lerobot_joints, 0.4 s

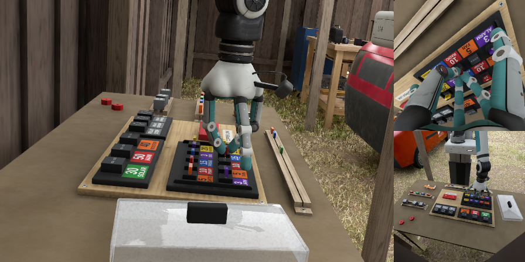R joints -28 45 104 0 30 30, 519 246 919, 0 0 -100, 100 -4 0, 3, tips 0 -10 146, 90 -29 145, 6 7 147, -6 7 146, -100 -32 140. Torso joints 814. Base. Camera 592 1028 1153, -3 -96 -26, -100 0 8
{"j1.pos": -28.2, "j2.pos": 45.5, "j3.pos": 104.1, "j4.pos": -0.2, "j5.pos": 30.0, "j6.pos": 30.5, "grip.pos": 2, "thumb_x.pos": 0.0, "thumb_y.pos": -9.6, "thumb_z.pos": 145.5, "index_x.pos": 90.0, "index_y.pos": -29.4, "index_z.pos": 144.9, "middle_x.pos": 5.9, "middle_y.pos": 7.2, "middle_z.pos": 146.5, "ring_x.pos": -6.3, "ring_y.pos": 7.4, "ring_z.pos": 146.1, "little_x.pos": -99.7, "little_y.pos": -32.5, "little_z.pos": 140.1, "t1.pos": 813.6, "forward.pos": 0.0, "left.pos": 0.0, "turn_left.pos": 0.0}

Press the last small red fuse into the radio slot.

{"j1.pos": -28.2, "j2.pos": 46.1, "j3.pos": 103.8, "j4.pos": -0.2, "j5.pos": 29.7, "j6.pos": 30.5, "grip.pos": 2, "thumb_x.pos": 0.0, "thumb_y.pos": 8.4, "thumb_z.pos": 132.6, "index_x.pos": 89.6, "index_y.pos": -29.3, "index_z.pos": 145.0, "middle_x.pos": -7.1, "middle_y.pos": -6.8, "middle_z.pos": 133.5, "ring_x.pos": 6.7, "ring_y.pos": -8.6, "ring_z.pos": 132.1, "little_x.pos": -99.6, "little_y.pos": -32.4, "little_z.pos": 140.6, "t1.pos": 813.6, "forward.pos": 0.0, "left.pos": 0.0, "turn_left.pos": 0.0}
